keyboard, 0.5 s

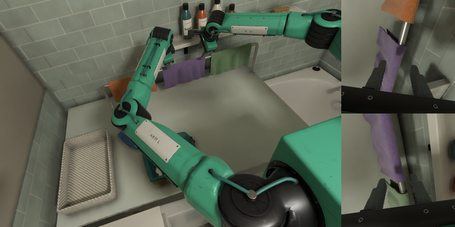R 91 549 900, -23 86 45, -20 -49 84, 44. L -93 552 846, -5 87 49, -30 -48 82, 45. Base. Camera 820, -10 74 67, 99 13 0

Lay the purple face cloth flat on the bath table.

R> a1 f20 w12 k3 l1 L> d1 f22 w21 k3 e1 l1
